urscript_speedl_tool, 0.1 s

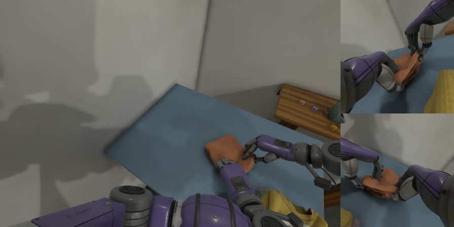R 277 500 244, -36 93 7, -66 -31 69, 2, tips 16 34 125, 22 52 126, 4 51 127, -13 47 122. L 203 521 192, 9 90 42, 23 39 -89, 34, tips 16 -21 124, 21 -70 126, 4 -70 125, -12 -70 121. Base. Head 8 48. Camera 545, 0 74 67, 100 0 0

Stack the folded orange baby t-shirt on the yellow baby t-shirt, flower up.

speedl(in_tool([0.000, 0.000, 0.000, 0.00, 0.00, 0.00]), a=5) # right
rq_move(255) # right
set_thumb([0.000, 0.000, 0.000]) # right
set_index([0.000, 0.000, 0.000]) # right
set_middle([0.000, 0.000, 0.000]) # right
set_ring([0.000, 0.000, 0.000]) # right
speedl(in_tool([-0.003, -0.010, 0.009, 0.15, 0.01, -0.01]), a=5) # left
rq_move(184) # left
set_thumb([0.001, -0.013, 0.004]) # left
set_index([0.000, 0.020, 0.004]) # left
set_middle([0.000, 0.016, 0.000]) # left
set_ring([0.000, 0.011, 0.000]) # left
set_base([0.000, 0.000, 0.00])
set_head([0.00, 0.00])
